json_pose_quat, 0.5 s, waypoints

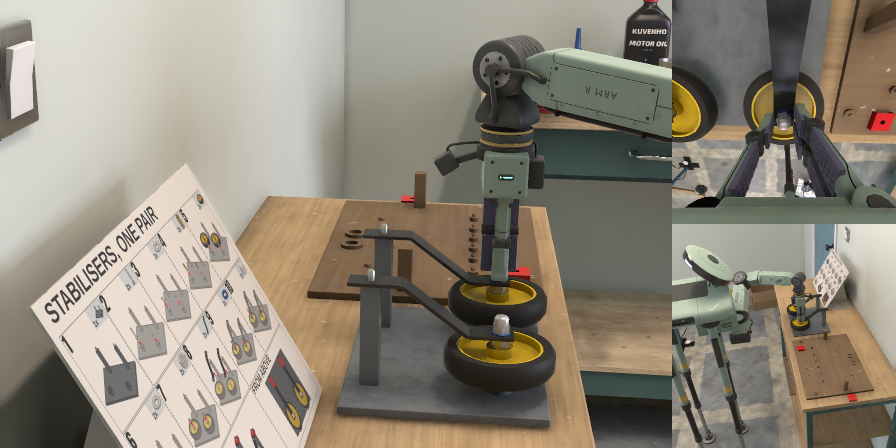R 601 129 105, 0 0 -100, -9 -100 0, 24. Base. Camera 785 1391 551, 2 -95 -30, -100 -2 0
{"arm": {"position": [0.601, 0.129, 0.105], "rotation": [0.001, 0.999, -0.043, 0.001], "gripper": 0.024}, "base": [0.000, 0.000, 0.000]}

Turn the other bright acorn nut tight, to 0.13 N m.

{"arm": {"position": [0.600, 0.129, 0.105], "rotation": [0.000, 0.878, 0.478, 0.001]}}
